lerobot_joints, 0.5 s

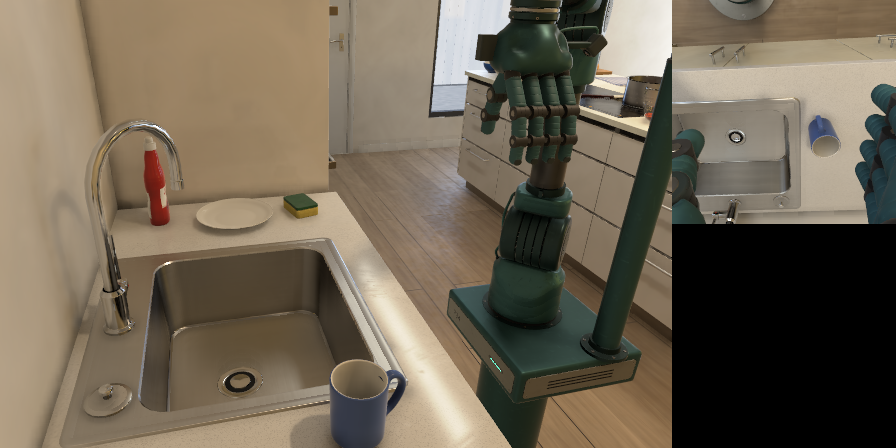R joints -44 -2 82 -2 100 -42, 284 255 1296, 1 0 -100, 3 100 0, 120, tips 0 -71 145, 35 68 147, 12 68 147, -12 68 147, -35 68 147. Camera 693 867 1484, -23 -88 -42, -97 25 1
{"j1.pos": -43.7, "j2.pos": -2.4, "j3.pos": 82.5, "j4.pos": -2.5, "j5.pos": 99.6, "j6.pos": -42.3, "grip.pos": 96, "thumb_x.pos": 0.0, "thumb_y.pos": -70.9, "thumb_z.pos": 145.2, "index_x.pos": 34.5, "index_y.pos": 67.8, "index_z.pos": 147.1, "middle_x.pos": 11.5, "middle_y.pos": 67.8, "middle_z.pos": 147.1, "ring_x.pos": -11.5, "ring_y.pos": 67.8, "ring_z.pos": 147.1, "little_x.pos": -34.5, "little_y.pos": 67.8, "little_z.pos": 147.1}

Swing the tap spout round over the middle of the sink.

{"j1.pos": -37.1, "j2.pos": -0.7, "j3.pos": 83.5, "j4.pos": -0.3, "j5.pos": 92.1, "j6.pos": -33.8, "grip.pos": 69, "thumb_x.pos": 0.0, "thumb_y.pos": -55.9, "thumb_z.pos": 143.9, "index_x.pos": 34.5, "index_y.pos": 47.5, "index_z.pos": 146.4, "middle_x.pos": 11.5, "middle_y.pos": 47.5, "middle_z.pos": 146.4, "ring_x.pos": -11.5, "ring_y.pos": 47.5, "ring_z.pos": 146.4, "little_x.pos": -34.5, "little_y.pos": 47.5, "little_z.pos": 146.4}
